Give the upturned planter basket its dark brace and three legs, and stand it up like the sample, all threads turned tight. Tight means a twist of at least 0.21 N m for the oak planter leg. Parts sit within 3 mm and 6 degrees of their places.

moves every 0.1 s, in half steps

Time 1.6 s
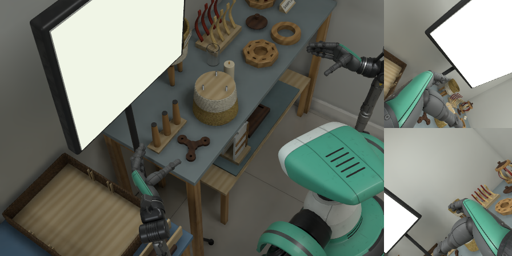C551 R600778544405498469469483594096t515488623i521606624m504606625r487607622l472604602e644868524 L471771446549495587587494451096t515512623i521394624m504394625r487393622l472396602e497848359

hold
R501494498 L501494498
R504482497e518484491 L504480497e503482499
R506466496502500501500e527470480 L504464495502500501500e507466499
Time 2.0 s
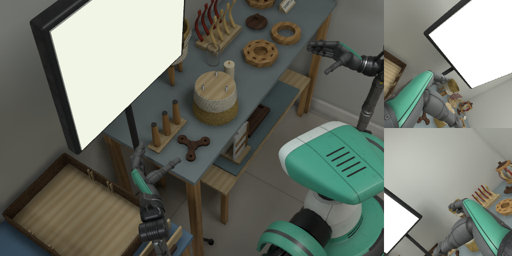C551 R600776544405498469469483594096t515488623i521606624m504606625r487607622l472604602e646867524 L471768445549495587587494451096t515512623i521394624m504394625r487393622l472396602e497846359

R507454494e528458478 L507450494e512454499
R504448495e528452482 L504448497e508448497
R500448500e526448486 L500448500e507446499
R499452502e520452485 L499454502e507448499
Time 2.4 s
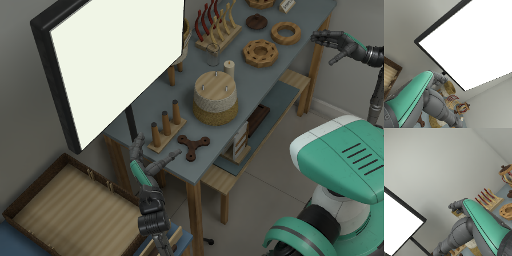C551 R601764543405498468469482594096t515488623i521606624m504606625r487607622l472604602e652856521 L472756444549494587587495450096t515512623i521394624m504394625r487393622l472396602e499834359

R499458502499500502500e515458483 L499460502e510454498
R499462502e515460483 L500462500e509456500
R500462500e514460484 L500462500e509458500
R500460500e517456488 L497460501e509456500
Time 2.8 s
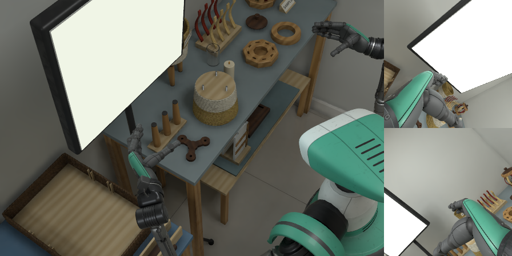C551 R601755543405497468469482594096t515488623i521606624m504606625r487607622l472604602e655847518 L472748445549494587587495450096t515512623i521394624m504394625r487393622l472396602e501825359

R497462501e515458487 L497462501e509458500
R497462501e516456490 L499464502e508458502
R499464502499500497500e517458488 L499464502e508460502
R499466502e517458486 L497466501e508460502
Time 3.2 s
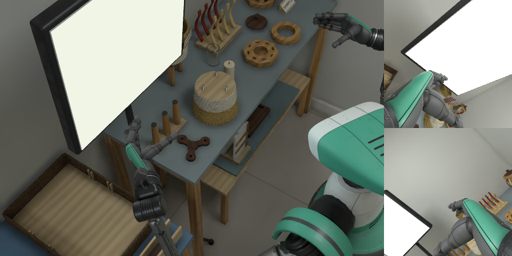C551 R600747543405498468469483594096t515488623i521606624m504606625r487607622l472604602e659837515 L472740445549494587587495450096t515512623i521394624m504394625r487393622l472396602e502815359

R497474503e514466478 L497474503498500499500e511466501
R497488503e515480483 Le508480502
L497500501
hold
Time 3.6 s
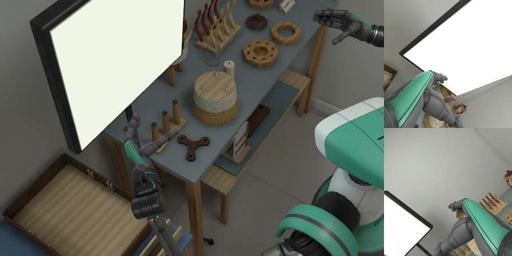C551 R600745544405498468469483594096t515488623i521606624m504606625r487607622l472604602e662832511 L471738445549495587587494450096t515512623i521394624m504394625r487393622l472396602e504811359

L499496502
hold
hold
L510518493501502512500t500495501i500505501m500506500r500506500l500504502
